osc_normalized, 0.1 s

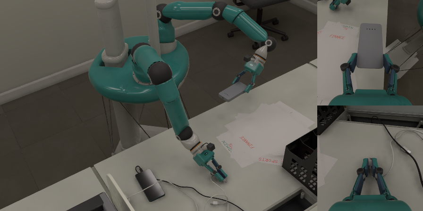R 482 -605 18, 74 -42 -53, -50 -87 0, 9. L 512 -149 134, -46 -58 -68, -78 62 -1, 66. Camera 581 -1623 1276, -24 72 -65, 97 25 -8

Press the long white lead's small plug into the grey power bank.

[-0.020, 0.015, 0.075, 0.000, 0.000, 0.000, 0.99, 0.026, 0.004, -0.038, 0.022, -0.017, 0.028, -0.15]
